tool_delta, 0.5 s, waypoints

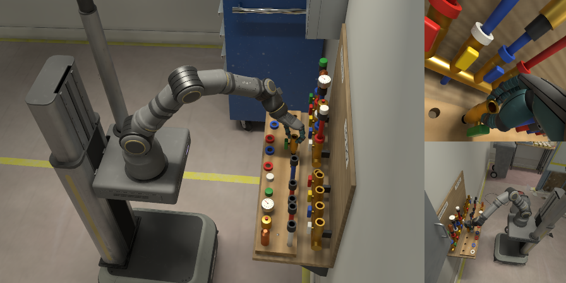R 197 1241 1067, 5 100 -4, 82 -7 -57, 19, tips 13 22 104, 20 54 106, 5 53 105. Base. Camera 1348, -5 76 65, 100 7 0

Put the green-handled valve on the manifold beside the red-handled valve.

R465541407500500500485t502514496i499492498m500495498 B500500500
